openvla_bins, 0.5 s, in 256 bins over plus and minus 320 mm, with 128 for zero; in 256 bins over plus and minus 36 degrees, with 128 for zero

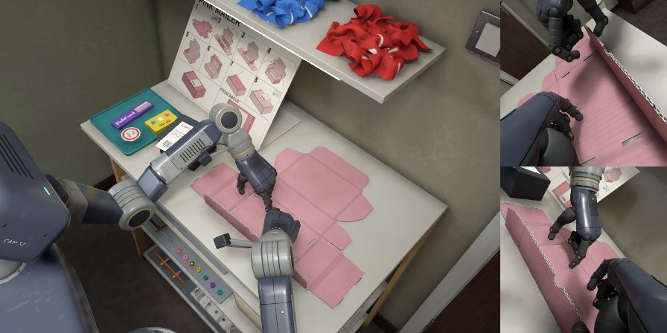R 49 170 1005, 0 51 86, 22 -84 49, 29, tips 16 16 107, 16 78 108, 6 43 74, -10 40 66, -22 39 60. L 12 86 1126, -3 64 77, -76 -51 40, 49, tips 15 -4 124, 14 -91 125, 6 -43 72, -10 -40 63, -21 -40 57. Base. Camera 925, 4 -65 -76

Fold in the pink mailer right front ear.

130 143 121 149 86 78 77 128 128 128 128 128 128 128 128 128 128 128 128 128 128 128 128 128 128 128 128 128 127 128 128 128 128 128 128 128 128 128 128 128 128 128 128 128 128 128 128
